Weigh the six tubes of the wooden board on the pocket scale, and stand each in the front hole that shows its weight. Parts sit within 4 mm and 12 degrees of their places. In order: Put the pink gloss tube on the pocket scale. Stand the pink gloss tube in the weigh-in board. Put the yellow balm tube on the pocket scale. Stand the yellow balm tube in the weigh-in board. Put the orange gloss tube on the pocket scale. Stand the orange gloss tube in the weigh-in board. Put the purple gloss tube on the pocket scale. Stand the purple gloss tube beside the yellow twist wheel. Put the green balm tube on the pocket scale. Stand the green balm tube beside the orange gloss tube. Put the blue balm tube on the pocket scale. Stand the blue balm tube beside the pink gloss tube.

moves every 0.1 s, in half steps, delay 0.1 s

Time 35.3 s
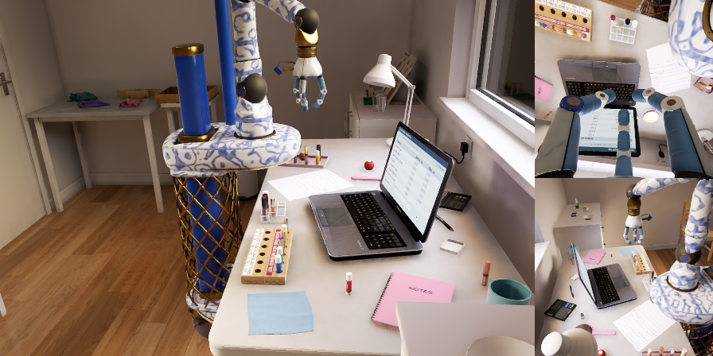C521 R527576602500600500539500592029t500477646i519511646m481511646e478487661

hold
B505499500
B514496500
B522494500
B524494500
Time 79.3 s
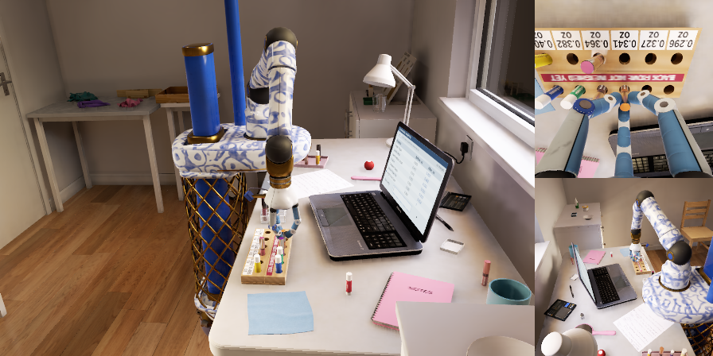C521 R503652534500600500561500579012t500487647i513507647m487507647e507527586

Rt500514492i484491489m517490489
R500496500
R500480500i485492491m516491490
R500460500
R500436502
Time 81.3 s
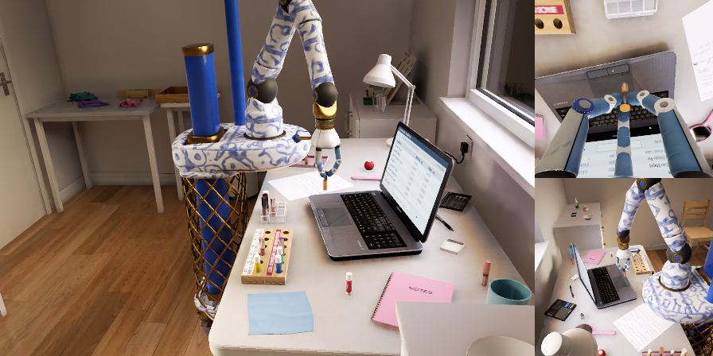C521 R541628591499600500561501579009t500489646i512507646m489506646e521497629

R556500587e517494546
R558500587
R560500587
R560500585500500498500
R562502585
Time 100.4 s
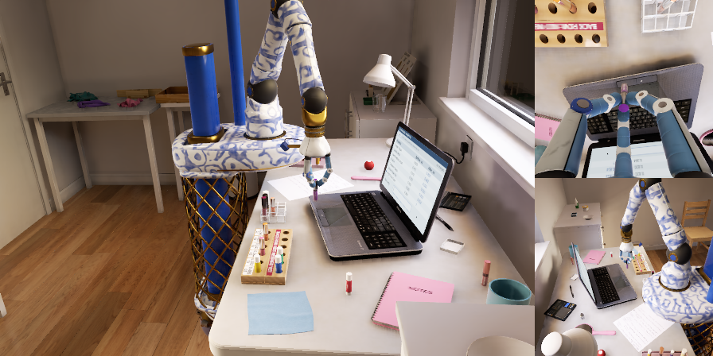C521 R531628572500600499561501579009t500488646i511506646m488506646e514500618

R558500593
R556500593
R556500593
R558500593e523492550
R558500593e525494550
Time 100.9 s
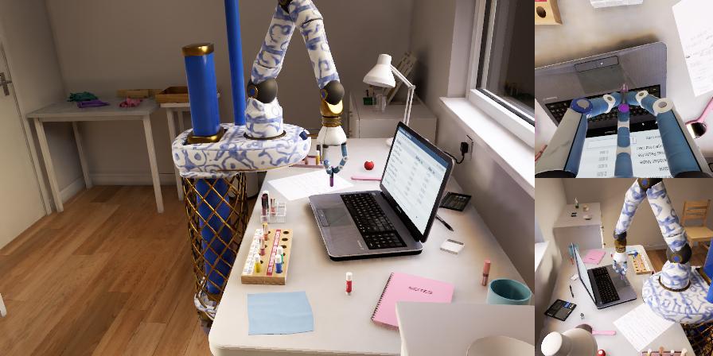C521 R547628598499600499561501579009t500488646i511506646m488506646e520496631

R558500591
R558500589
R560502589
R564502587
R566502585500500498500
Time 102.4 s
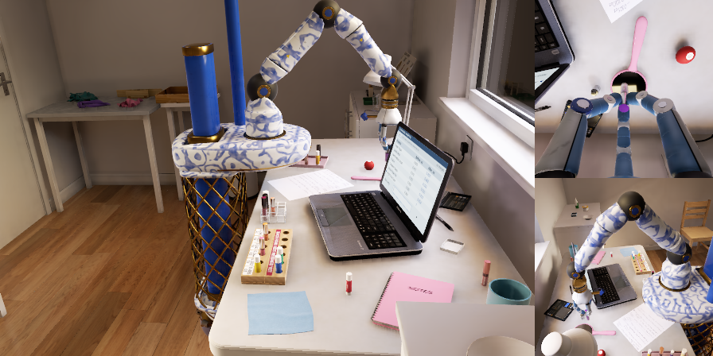C521 R608632658499600500561501579009t500488646i511506646m489506646e551512663

R603512460
R599512452
R587510434
R570510417
R544510401
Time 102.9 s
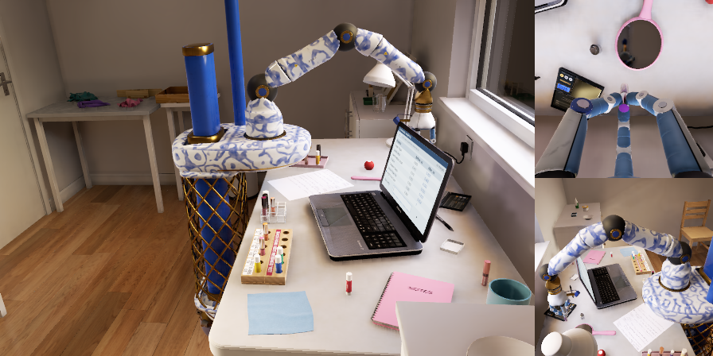C521 R635635647499600500561501580009t500488646i511506646m489506646e566532656

R522512392
R508522400
R502536418
R501540452
R500536482
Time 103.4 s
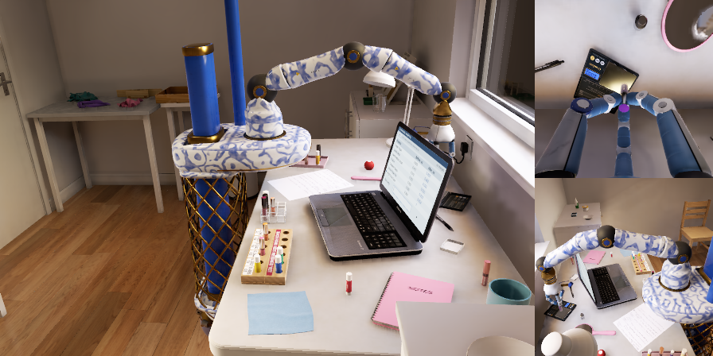C521 R642641622499600501561500580009t500488646i511506646m489506646e570546641

R498522498
R500506500
hold
hold
R500508500
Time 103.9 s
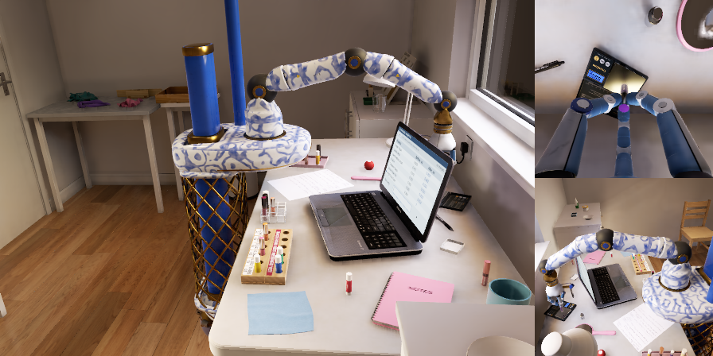C521 R642646620500600500561500580009t500488646i511506646m489506646e570550640

R500514500
R500514500
R500512500t500508496i487495493m512494493
Rt500503499i495498498m504498498
Rt500499500i501500500m499500500
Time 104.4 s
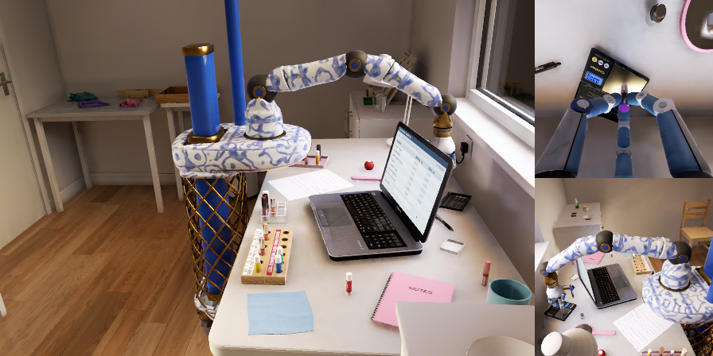C521 R642650620500600500561500580010t500488646i511506646m488507646e571552640

Ri501500500m499501500
Rt500498500i501501500m499501500
Rt500498500i502501500m499501500
Rt500494500i505503500m495503500
Rt500492500i507504500m493504500
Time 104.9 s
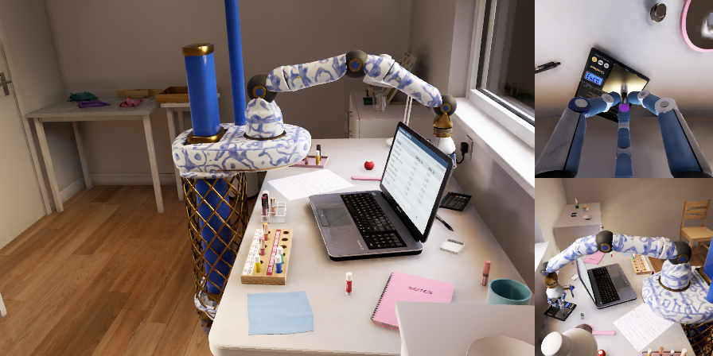C521 R642650620500600500561500580015t500485646i514508647m486508646e571552640

Rt500493500m494503500
hold
Rm499501500
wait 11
Rt500504500i495497500m504498500
hold
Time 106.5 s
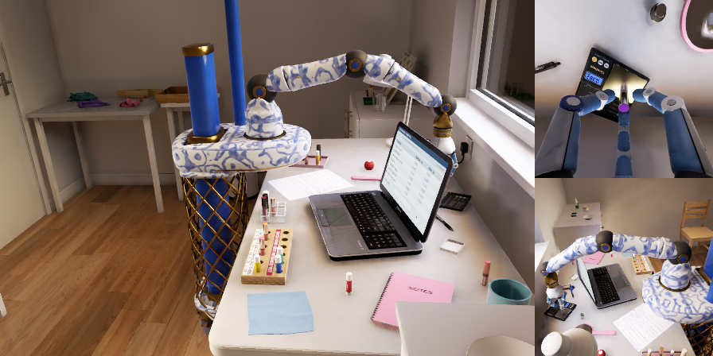C521 R642650620500600500561500580030t500477646i520511647m480512646e571552640

Rt500504500m504498500
Rt500504500i495497499m504497500
Rt500504500i495497499m504497500
Rt500504500i495497500m504497500
Rt500504500i496498500m504498500
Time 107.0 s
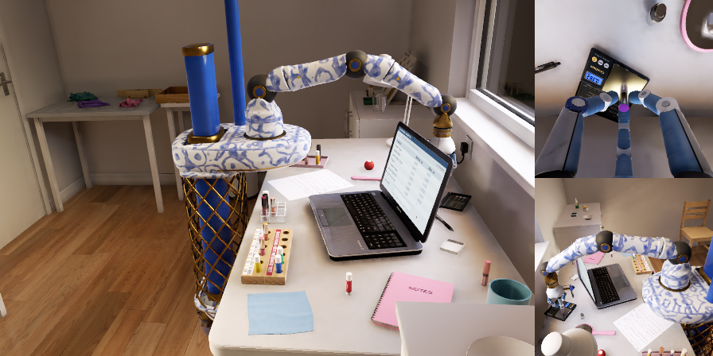C521 R642650620500600500561500580017t500483646i513508646m485508647e571552640

Rt500504500i496498500m505498500
Rt500501500i498499499m502499499
Rt500504497i492496495m508495495
Rt500509495i486492491m514492491
Rt500512493i483491489m517491489
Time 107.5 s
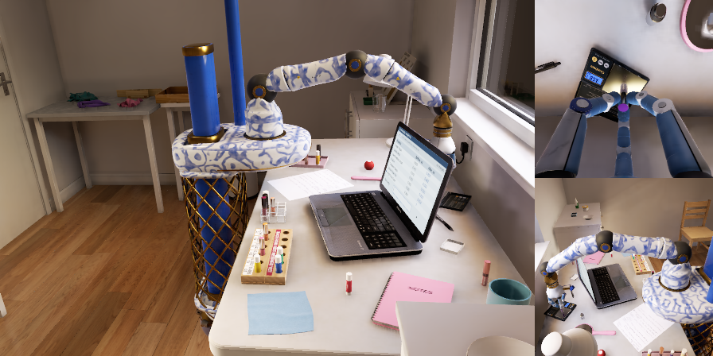C521 R642650620500600500561500580012t500486647i511506647m487507647e571552640

R500488500t500512494i485492490m516492490
R500470502i485492491
R500452518
R497444546
R497452574
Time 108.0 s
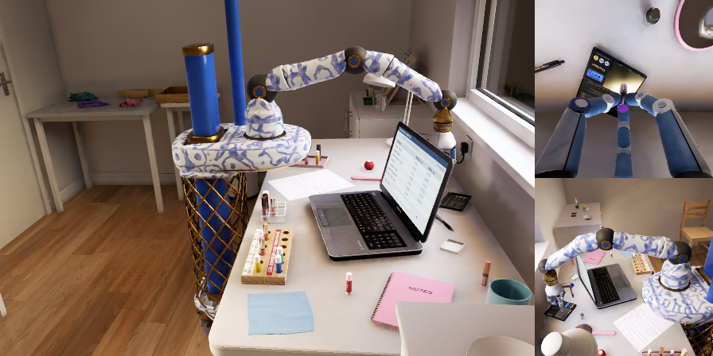C521 R642644621500600500561500580009t500487646i510505646m488506646e570547641

R494472594e493462560
R478486598
R456490593
R430488579
R413488560
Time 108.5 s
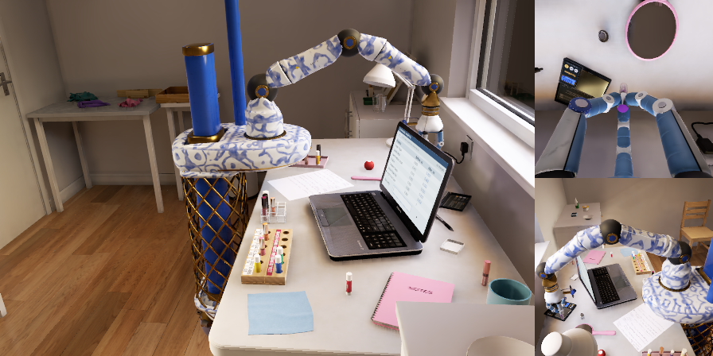C521 R637636645500600500561500579009t500487646i510505646m488506646e566533655

R403488546
R399488536
R396488524
R394488512
R396488492
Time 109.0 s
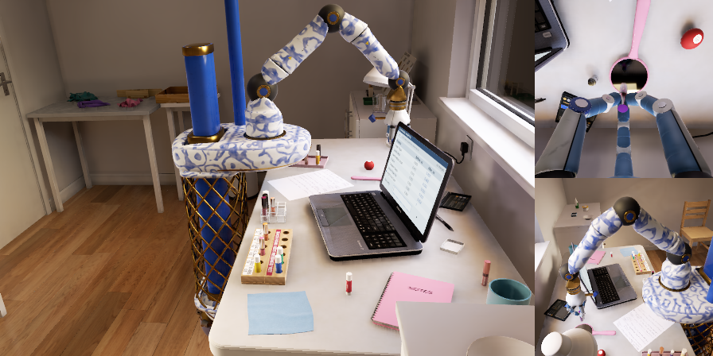C521 R610633657501600500561500579009t500487646i510505646m488506646e552513662

R399490472
R405492450
R415492432
R423494421
R428494417
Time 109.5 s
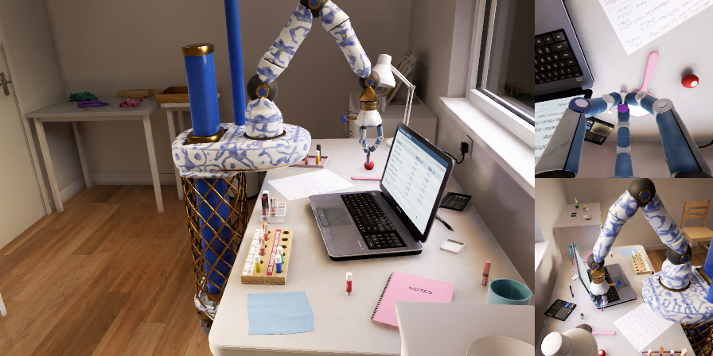C521 R584630648501600500561500579009t500487646i510505646m488506646e537501656

R430494417
R432496417
R432496415500500502500
R434498415
R434498413e477496466
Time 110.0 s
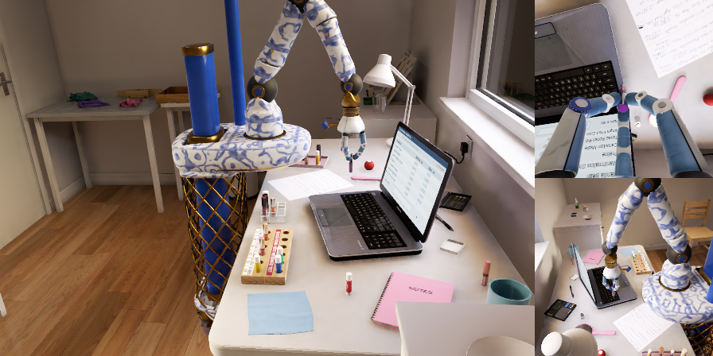C521 R564629625501600500561499579009t500487646i510505646m488506646e527496644

R436498413
R438498411
R438500411
R438500411
R438500411
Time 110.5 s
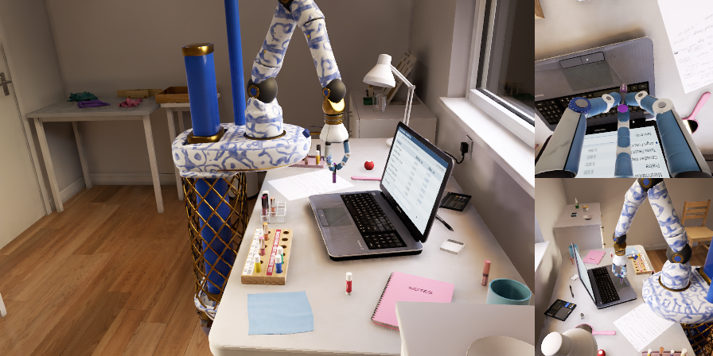C521 R546629601501600501561499579009t500487646i510505646m488506646e520495632

R438500411
R438500411i486491492m515491491
R440500413
R438498413
R438498411
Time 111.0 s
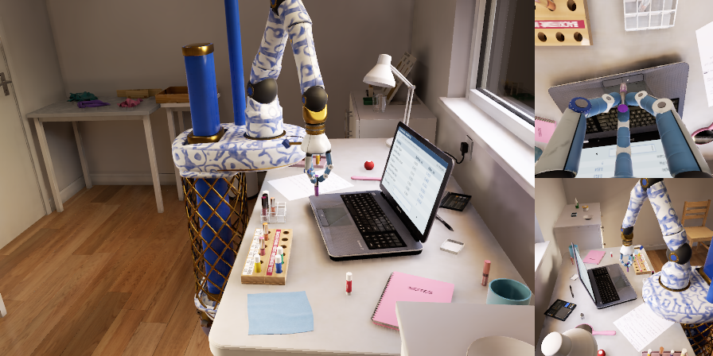C521 R529629576501600501561499579009t500487646i510505646m488506646e513499619

R438500411
R438500411
R438500411
R438498411498500502500e483532454
R438498411
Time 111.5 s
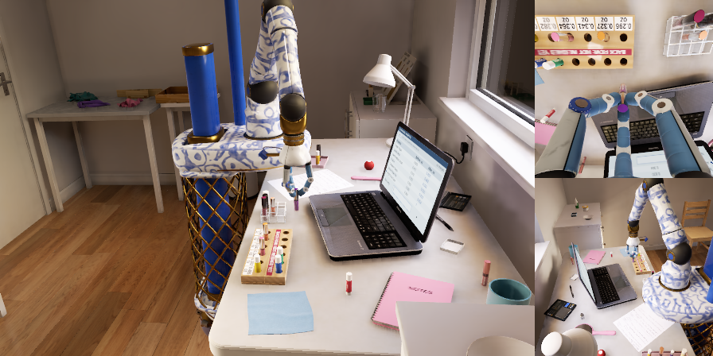C521 R512629551501600501561499580009t500486646i510505646m488506646e505505605

R440500413
R438500413
R438508411
R440520413
R449538427
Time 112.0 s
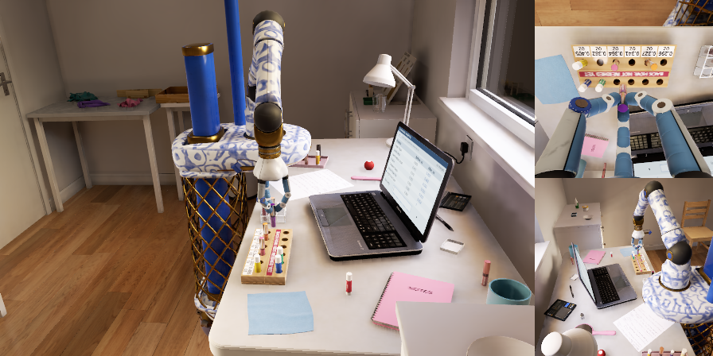C521 R495629527500600500560500580009t500486646i510505646m488506646e498517591

R465560449
R483564472
R494552490
R502532500
R502514502
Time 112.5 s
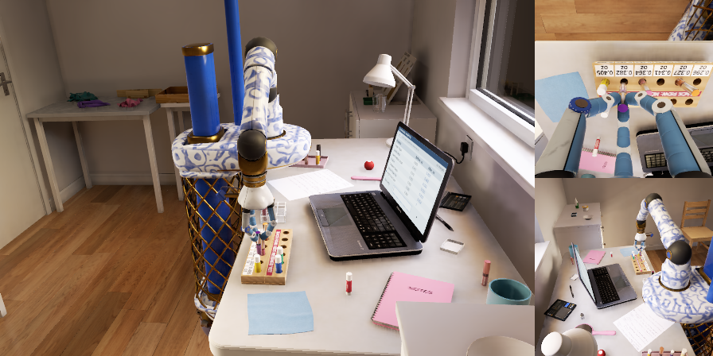C521 R486643515500600500560500580009t500486646i510505646m488506646e493533581

hold
hold
hold
R500504502
R500508502
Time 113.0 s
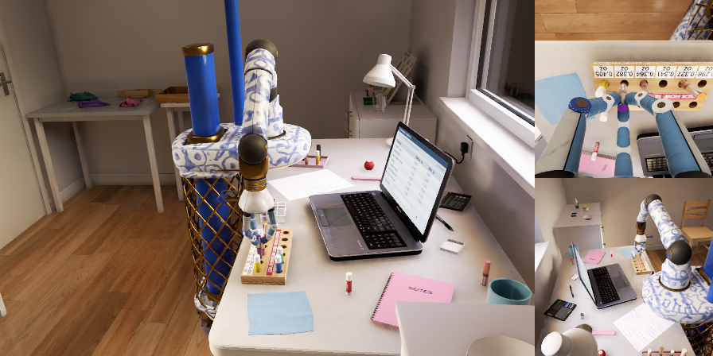C521 R486645515500600499561500580009t500486646i510505646m488506646e493533580

R500510502
R500510502
R500512502
R500514500
hold
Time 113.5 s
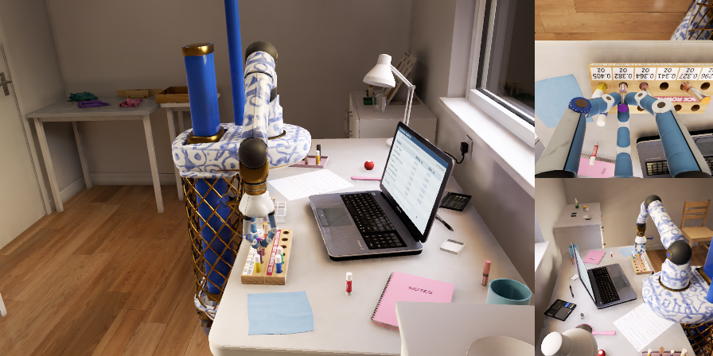C521 R486648515500600500561500580009t500486646i510505646m488506646e493535580

R500502500
hold
hold
R500510500
R500518500
R500516500
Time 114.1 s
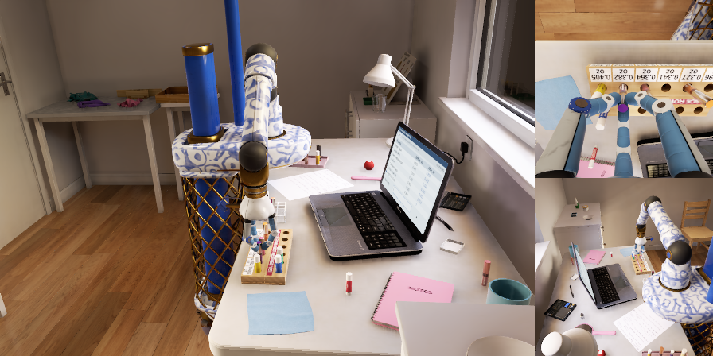C521 R486651515500600500561500580009t500486646i510505646m488506646e493536579

R500512500t500509496i489493494m512494494
Rt500503499i496497498m504498498
Rt500499500i501500500m499500500
Rt500499500i501501500m499501500
Rt500498500i502501500m499501500
Rt500498500i502501500m498501500
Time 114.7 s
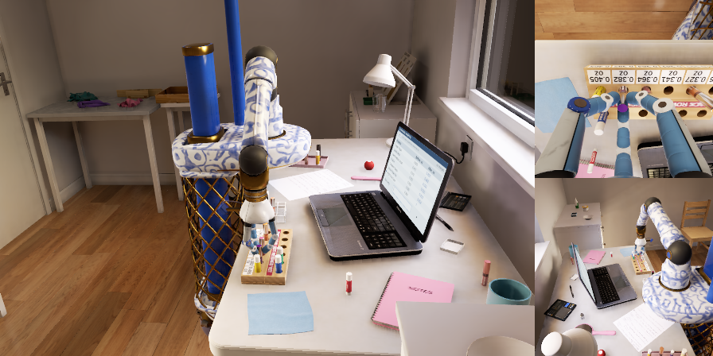C521 R486653515500600499561500580014t500484646i512506647m486507646e493538578

Rt500494500i506504500m495503500
Ri506504500
Rt500497500
hold
R500496500
R500482500m500501500
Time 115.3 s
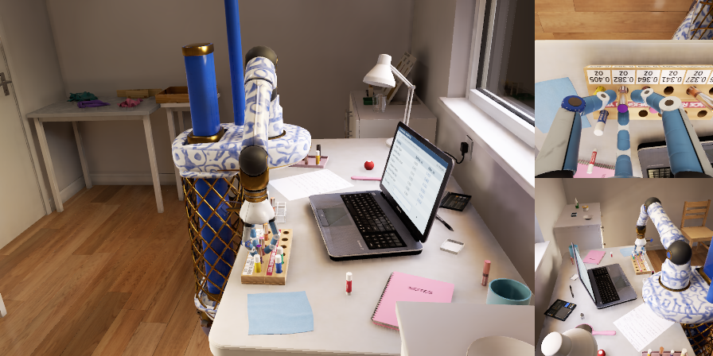C521 R486653515500600499561500580026t500479646i518510646m482510646e493538578

R502464500t500498500i502501500m499502500
R512450500e516474512
R526448496m499501500
R546468493
R556494489
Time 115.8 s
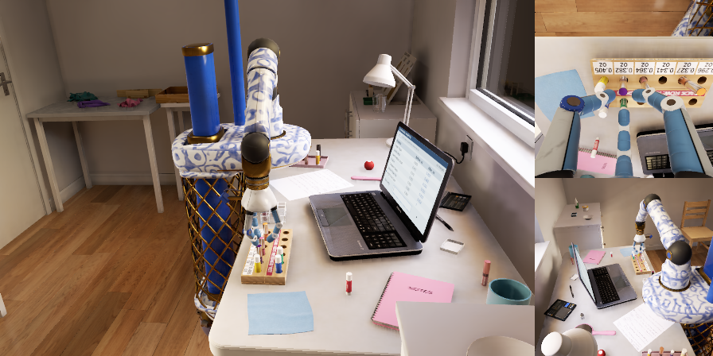C521 R489643515500600499561501580029t500477646i520511647m481512647e495532581

R548510491
R532514493
R516510496
hold
hold
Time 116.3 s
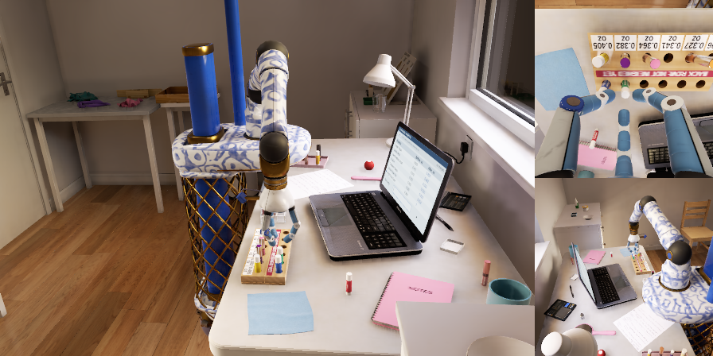C521 R500644513500600500561500580030t500477646i520511647m481512647e501535580

hold
R500516500
R502534502
R502538502
R502532502
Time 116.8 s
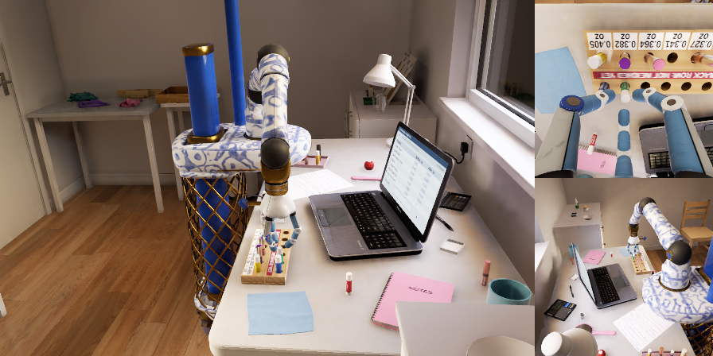C521 R500649513500600500561500580030t500477646i520511647m481512647e501537579

R502518500
hold
hold
Rt500502500i498499500m502498500
Rt500504500i496498500m504497500
Ri496498500
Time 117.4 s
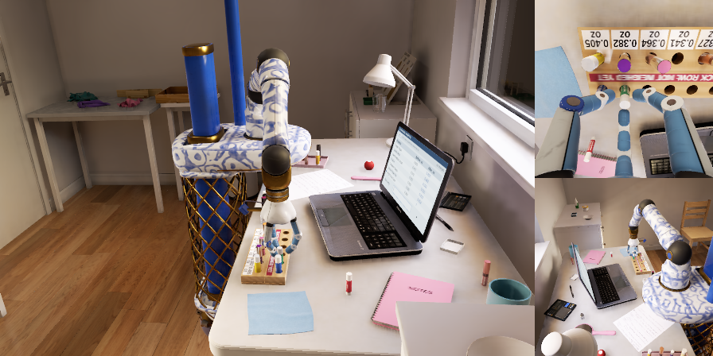C521 R500652513500600500561500580030t500477646i520511647m481512647e501540578

Rt500504500i496498500m504498500
Rt500504500i496498500m504498500
Rt500504500i496498500m504498500
Rt500504500i496497500m504497500
Rt500504501i495497500m505497500
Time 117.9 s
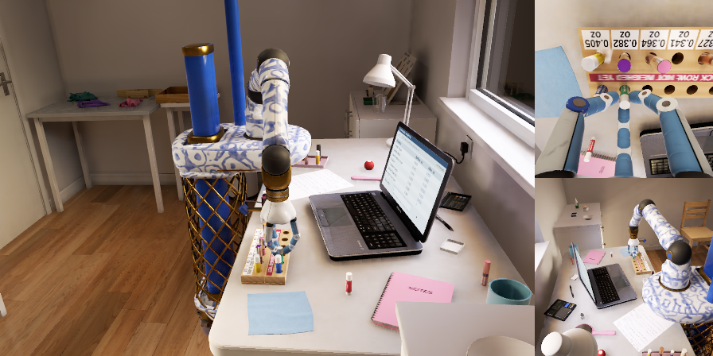C521 R500652513500600500561500580016t500484646i514508647m486508647e501540578

Rt500504501i499500500m501500500
Rt500504498i494497496m506497496
Rt500508495i487493492m513493492
Rt500511492i482489488m518489488
R500496500i483491490m517491490
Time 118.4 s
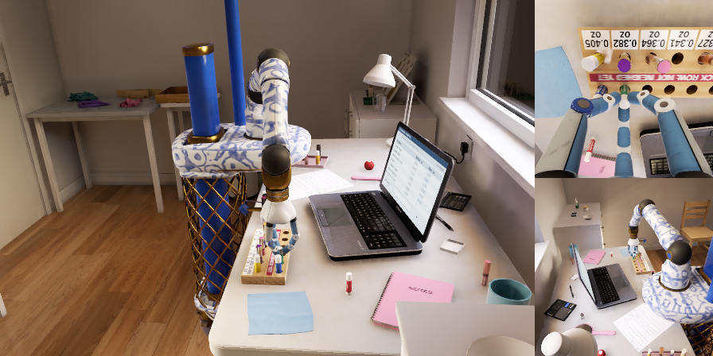C521 R500652513500600500561500580012t500487647i512507646m488507646e501540578

R500480500t500511494m516491490
R500458502
R502432504
R506416510
R519418534
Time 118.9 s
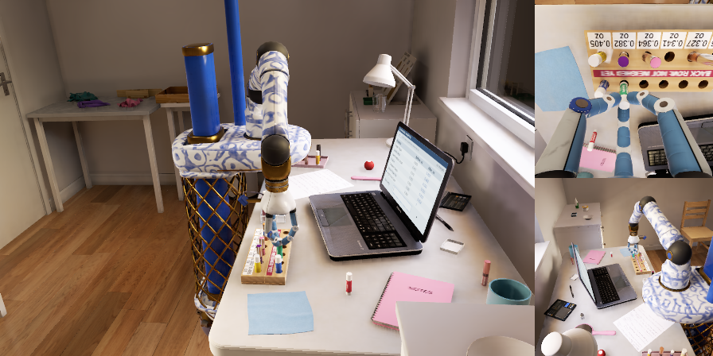C521 R500643513500600499561501580010t500487645i512506646m489506646e501534581

R533434561
R544458581
R552480591
R554494595e533452553
R554500595
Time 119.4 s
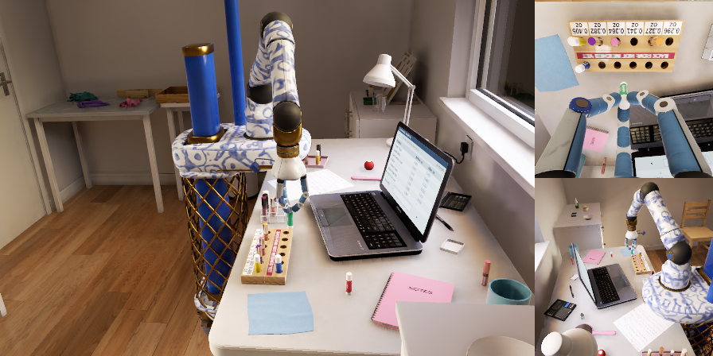C521 R510628530500600499561501580010t500487645i512506646m489506646e505515595

R552500595
R554500595
R554500593
R554500593
R552500593
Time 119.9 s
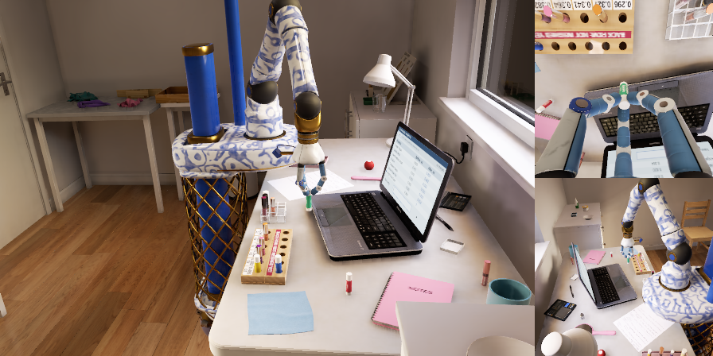C521 R525628557500600499561501579010t500487645i512506646m489506646e513504610

R552500593m516492491
R554500595
R554500595
R552500593
R552500593502500498500
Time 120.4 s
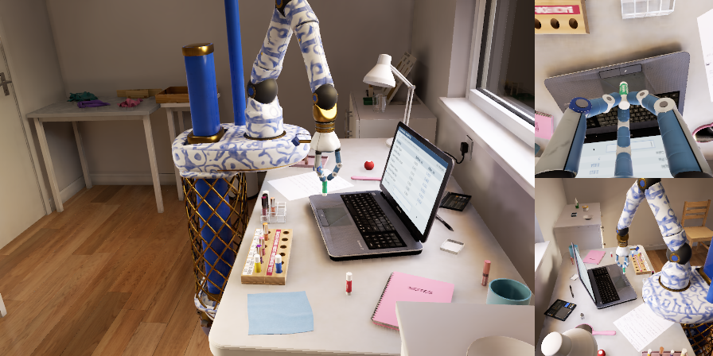C521 R540628583499600499561501579010t500487645i512506646m489506646e518498624

R554500595
R554500595
R554500593e523496548
R554500593
R556500591
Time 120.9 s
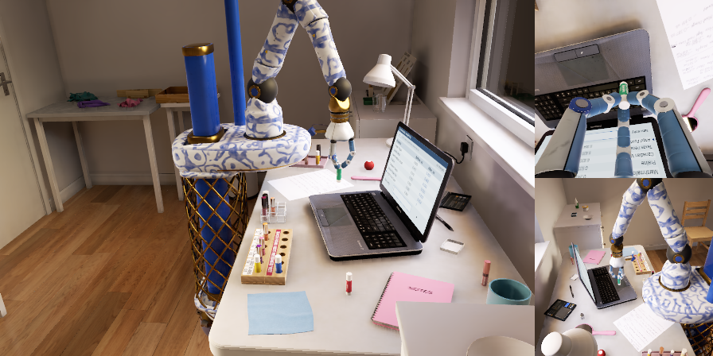C521 R554628609500600499561501579010t500487645i512506646m489506646e523496637

R560502589
R562504587
R564502585
R568502583
R570504583
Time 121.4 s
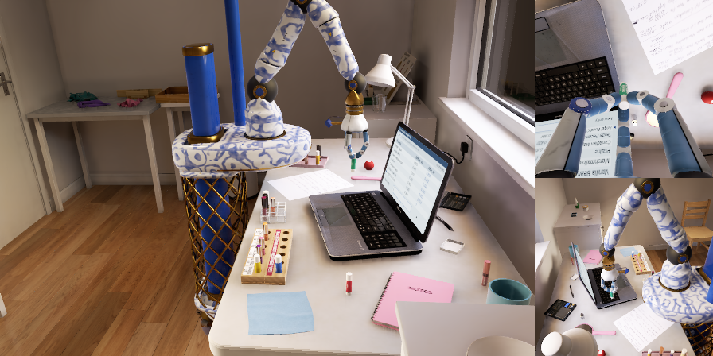C521 R571629633499600499561501579010t500487645i512506646m489506646e531497649

R573506579
R577506575t500510495i483493491m517493491
R585506562
R593508548e549540531
R600510526
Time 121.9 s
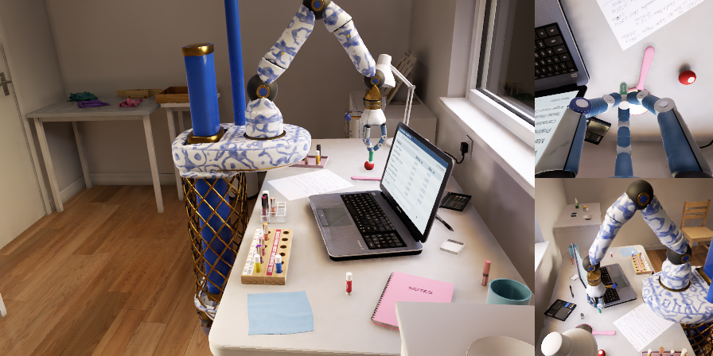C521 R592631654499600500561501579010t500487645i512507646m489507646e542504660

R606510504
R606510484
R603510470
R601510460
R597512450
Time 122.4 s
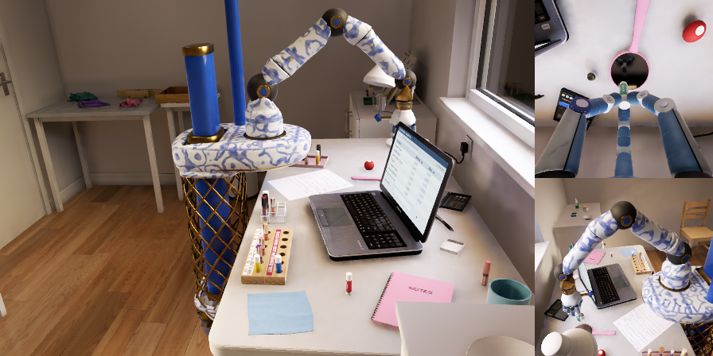C521 R620634655499600500561501580011t500487645i512507646m489507646e558520661

R585512434
R570510417
R542508403
R518510394
R506522402498500498500
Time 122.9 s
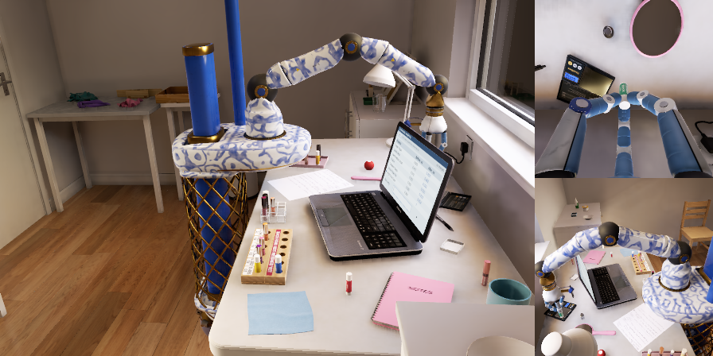C521 R641637637499600501561500580011t500487645i512507646m489507646e568540649

R502536420
R501540454
R500536482
R500522496i482493490m516491490
hold
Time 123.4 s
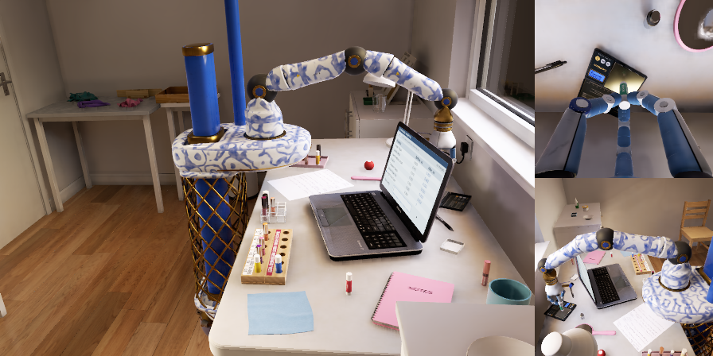C521 R642645620499600500560500580011t500487645i512507646m489507646e570549640

hold
hold
R500508500
R500516500
R500516500
